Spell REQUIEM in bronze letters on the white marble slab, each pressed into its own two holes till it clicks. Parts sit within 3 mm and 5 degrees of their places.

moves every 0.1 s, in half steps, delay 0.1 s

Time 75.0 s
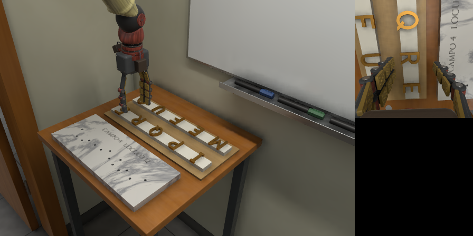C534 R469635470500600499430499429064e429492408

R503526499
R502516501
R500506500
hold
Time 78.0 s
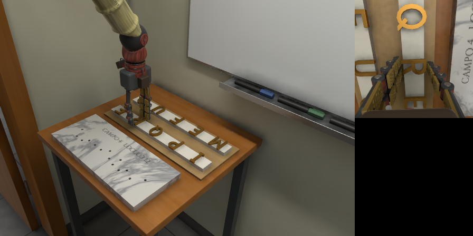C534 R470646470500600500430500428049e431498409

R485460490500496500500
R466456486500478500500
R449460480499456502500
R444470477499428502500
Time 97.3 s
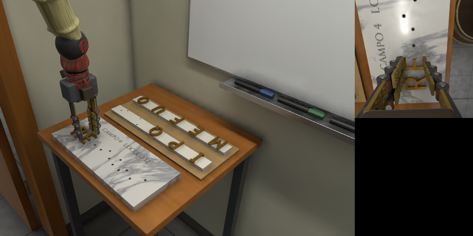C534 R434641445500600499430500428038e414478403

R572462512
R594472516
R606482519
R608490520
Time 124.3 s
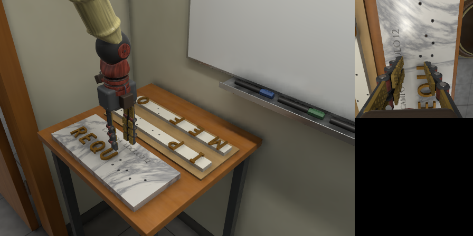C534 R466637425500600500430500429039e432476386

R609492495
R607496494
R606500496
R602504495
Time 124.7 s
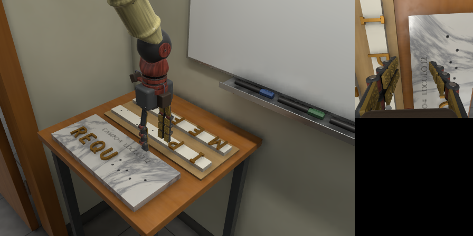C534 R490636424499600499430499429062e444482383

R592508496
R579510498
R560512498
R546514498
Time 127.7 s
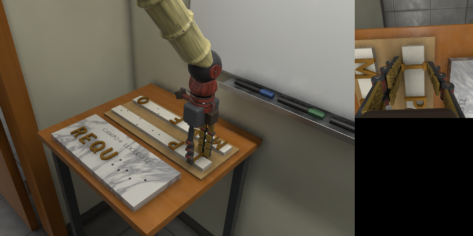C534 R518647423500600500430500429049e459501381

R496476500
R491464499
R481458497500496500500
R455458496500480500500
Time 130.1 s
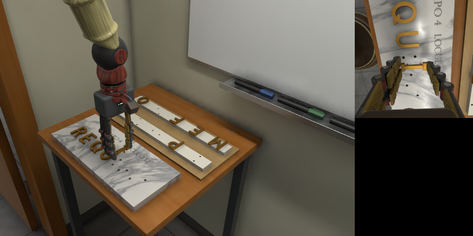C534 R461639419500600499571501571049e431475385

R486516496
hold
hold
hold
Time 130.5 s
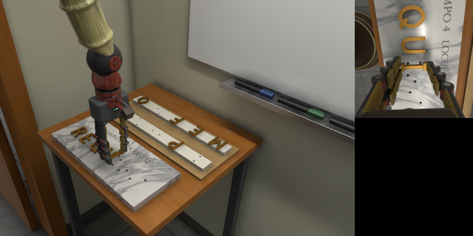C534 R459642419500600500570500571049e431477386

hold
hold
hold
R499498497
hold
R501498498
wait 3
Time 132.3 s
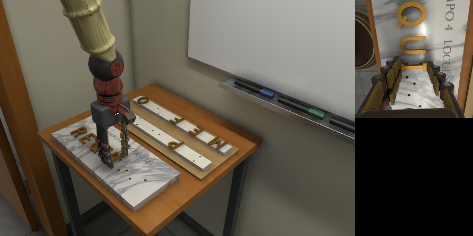C534 R460646418500600500569500572049e432480387

R498506499
hold
hold
R499498497
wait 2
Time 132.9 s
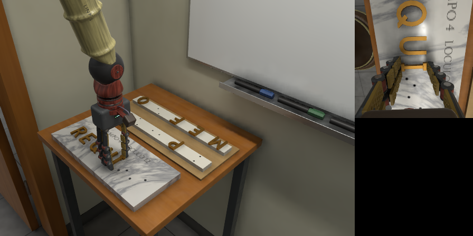C534 R460647418500600500569500572049e433481387

R498498499500500500510
R498498499500500500508
hold
hold
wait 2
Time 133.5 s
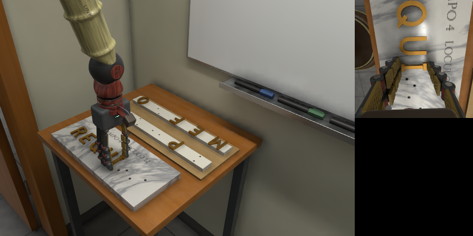C534 R460647418500600500569501572057e433481388

R499494497
R499488497
R498486499
R498486499
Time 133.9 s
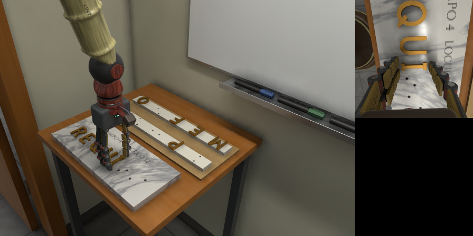C534 R460647418500600500569500572057e433481387

R498490499
R500492500
hold
R500496500500500500482
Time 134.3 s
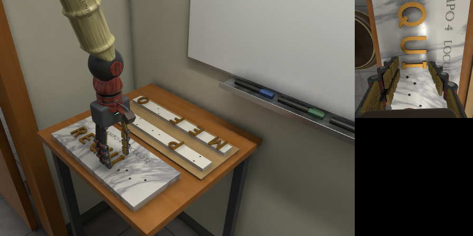C534 R460645418500600500569500572057e432479387

hold
R499496497
hold
hold
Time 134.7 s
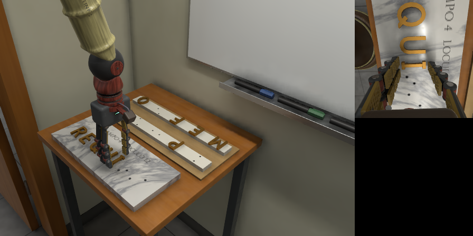C534 R460645418500600500569501572052e432479387

hold
hold
hold
R498500499
R498504499
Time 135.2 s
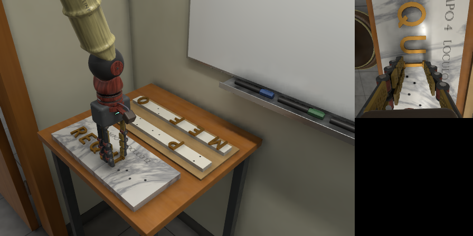C534 R460645418500600500569501572039e432479387

R498508499
R498508499
R499512497
R499516497
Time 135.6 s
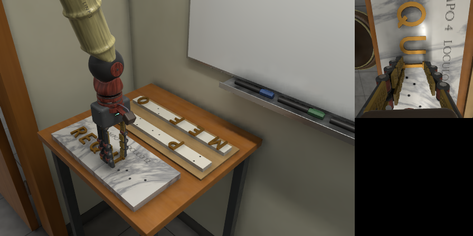C534 R460646419500600500569500572040e432480387

R499520497500500500497
R499524497500500500508
R499498497
hold
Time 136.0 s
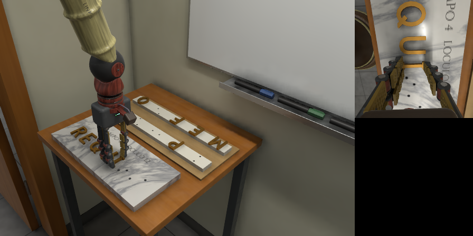C534 R460646419499600499569501572037e433481387

hold
hold
hold
hold
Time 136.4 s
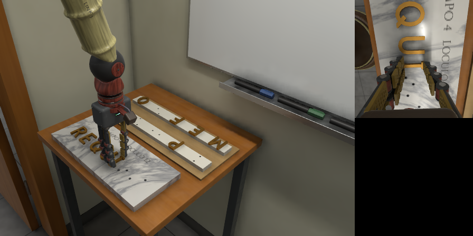C534 R460646419500600500569500572038e432480387

R496488495
R499476497
R514464508
R532458520500500500524
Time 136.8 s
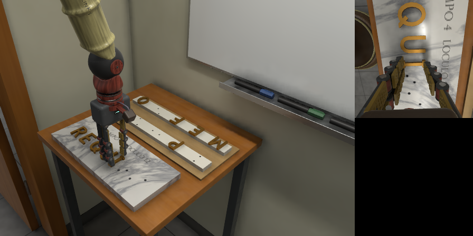C534 R460643419500600500569500572038e432479386

R554464534
R571474545
R583482552
R586486554
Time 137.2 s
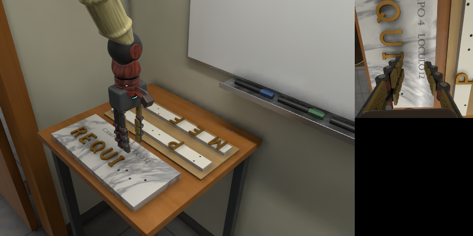C534 R475636428499600500569501572047e436479386

R586490554
R586492554
R585496556
R585498556
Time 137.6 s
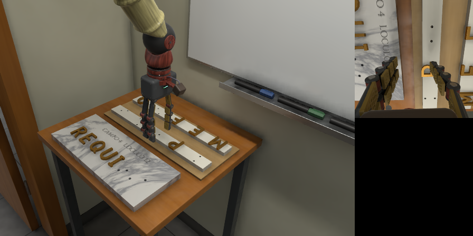C534 R494636440499600499569501572062e444489390

R582502554502502497500
R580506550
R569508544
R558510539501500498500
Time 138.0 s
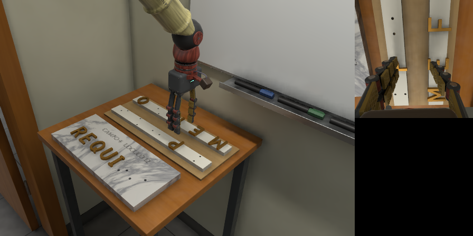C534 R511637451499600499570501572062e451503393

R545512530
R533514523
R519514514
R508510505
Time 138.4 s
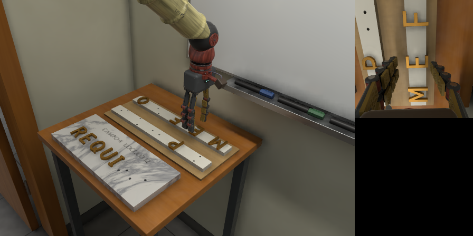C534 R520641456499600499570501572062e454514396

R502506501
hold
hold
hold
R497496498
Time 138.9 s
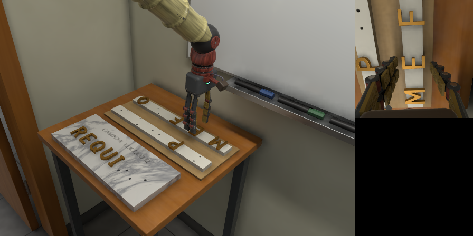C534 R520642456500600500570500572062e455516396

hold
R495494497
hold
hold
R496496500
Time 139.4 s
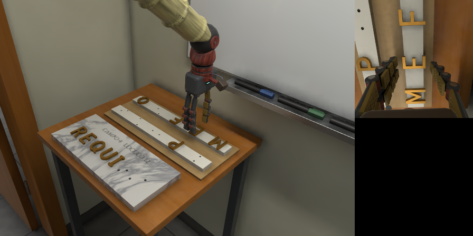C534 R520642456500600500570500572062e454515396

hold
hold
R498502499
R498510499
R497516498
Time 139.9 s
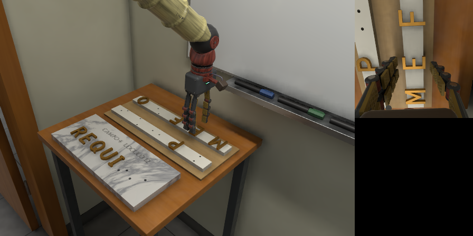C534 R520643456500600500570500572062e455517396

R497514498
R497510498
R498506499
hold
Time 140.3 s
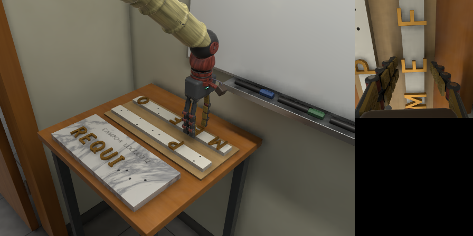C534 R520646456500600500570501572062e455519396

hold
R497496498501500498474
hold
hold
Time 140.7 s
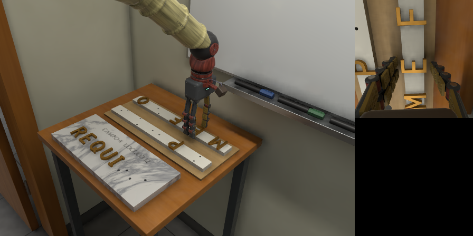C534 R520647456500600500570500572062e455519396

R497496501
hold
hold
hold
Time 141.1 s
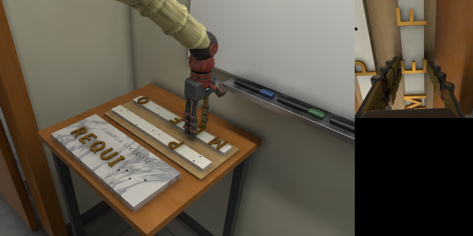C534 R520647456500600500570500572049e455519396

hold
hold
hold
hold
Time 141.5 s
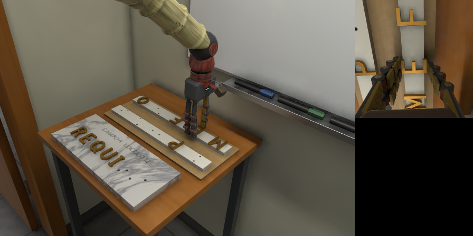C534 R520647456500600500570500572049e455519396

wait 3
R497486498
R497476498
R493462493
R480458483499504502500
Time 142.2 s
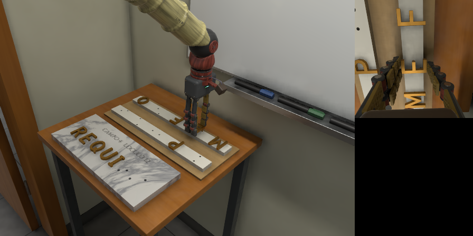C534 R520644456500600500570499572049e455517396

R461458468499518502500
R443462455498538499500
R436470448498566499500
R437478446499592502500
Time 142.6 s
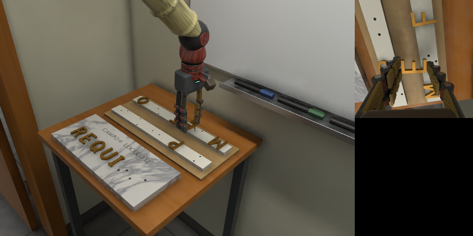C534 R511637449501600500583499556049e451503393

R443486452499604502500
R451492458499606502500
R455492462499604502500
R455494462499604502500
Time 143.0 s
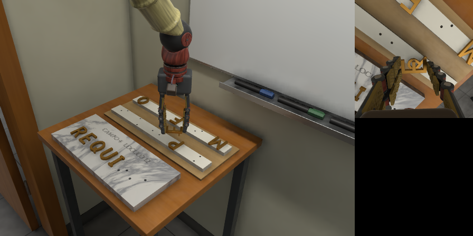C534 R500635439500600500599500484049e446491389

R456494465498606499500
R457494466498606499500
R457496466500606500500
R457496463500606500500
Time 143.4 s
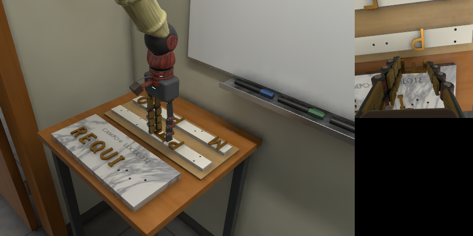C534 R491634432501600500559499419049e442484386

R456498461499604502500
R455500462499604502500
R451504458500604500500
R448504455498600499500
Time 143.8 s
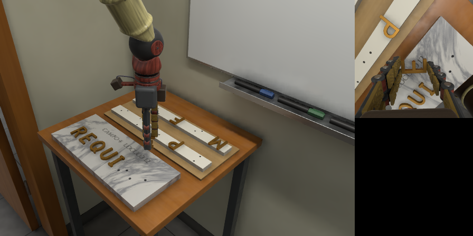C534 R482635425500600500485500401049e439480383

R443508452500584500500
R444512453500566500500
R452518460500542500500
R464518470499520502500
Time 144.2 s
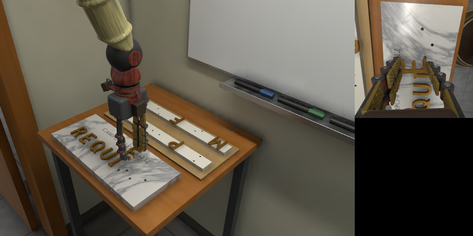C534 R470638415500600500434500425049e435476381

R477518481
R489516488500502500500
R494508494
hold
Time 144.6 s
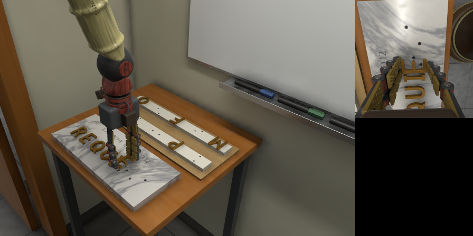C534 R466642412500600500430500428049e435477381

hold
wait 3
R500498500
hold
hold
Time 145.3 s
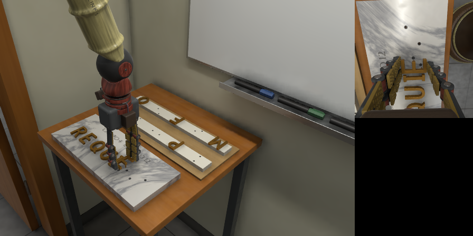C534 R466642412500600500430500428049e435477381

R500496500
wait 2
R499498497
R500502496
R500504496
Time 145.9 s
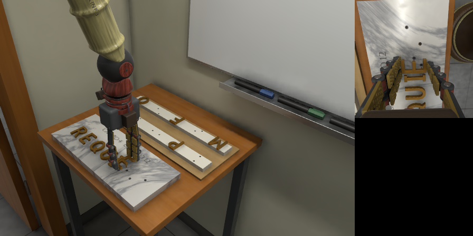C534 R467642412500600500430500428049e435478381

R501506498
R501508498
R498508499
R498508499
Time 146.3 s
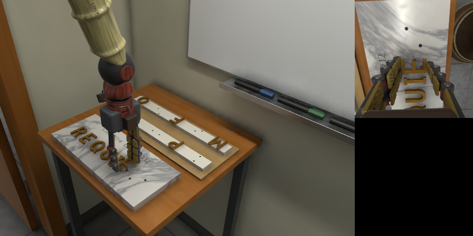C534 R467644411500600500430500428049e436479381

R498508499
R498508499
R498504499
hold
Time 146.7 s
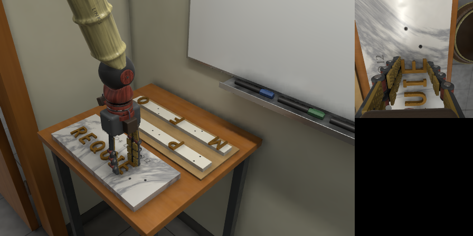C534 R467647411500600500430500428049e437481382

hold
R498498499500502500510
R498498499500502500508
hold
hold
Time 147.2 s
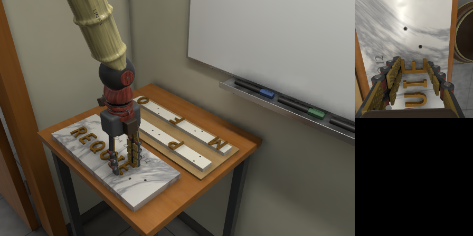C534 R467647411500600500430500429049e437482382

hold
hold
R499496497
R499492497
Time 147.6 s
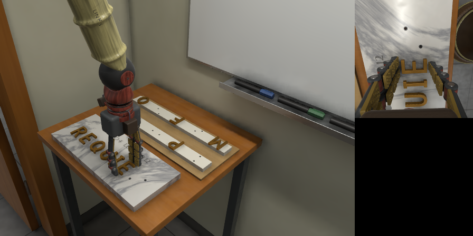C534 R467647411500600500430500429057e437482382

R498486499
R498484499
R498488499
R498492499
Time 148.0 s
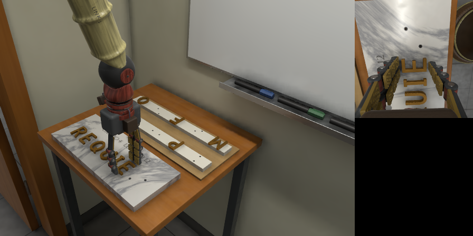C534 R467645411500600500430500429057e436480382

R498494499
hold
R498496499500500500481
hold
hold
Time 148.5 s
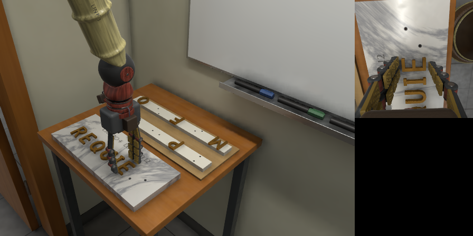C534 R467645411500600500430499429057e436480381

hold
hold
hold
hold
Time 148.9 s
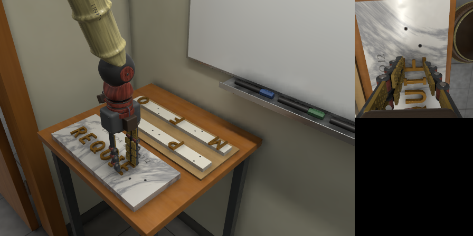C534 R467645411500600500430499429038e436480381

R498500499
R498506499
R498508499
R498508499
R498512499
